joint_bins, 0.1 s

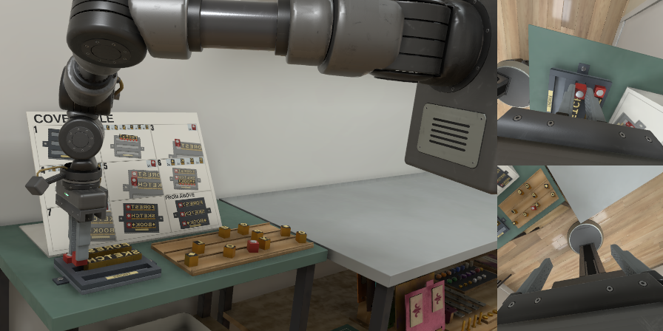R joints 140 3 -89 116 -66 45 -146, 317 8 451, 0 0 -100, 0 -100 0, 110. L joints 91 73 -121 81 -60 5 27, 412 626 54, 0 0 -100, 95 31 0, 20. Torso joints 803. Camera -509 710 430, 90 -39 -21, -37 -92 10

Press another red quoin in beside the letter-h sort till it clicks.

128 128 128 128 128 128 128 255 126 126 128 127 130 128 129 0 128
